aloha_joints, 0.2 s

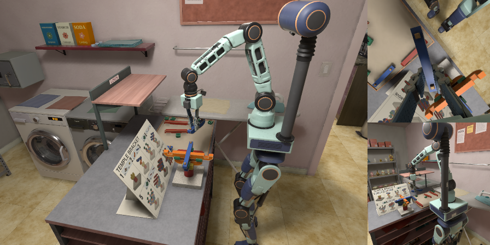R joints 3 15 33 112 -8 60 -33, 389 178 241, -7 -1 -100, -92 40 6, 19. Torso joints 431. Base. Camera 182 1160 844, 22 -84 -50, -97 -24 -3
[0.058, 0.258, 0.578, 1.950, -0.136, 1.048, -0.581, 0.14, 0.431, 0.000, 0.000, 0.000]

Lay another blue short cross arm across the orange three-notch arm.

[-0.025, 0.247, 0.648, 1.971, -0.118, 1.045, -0.587, 0.08, 0.431, 0.000, 0.000, 0.000]
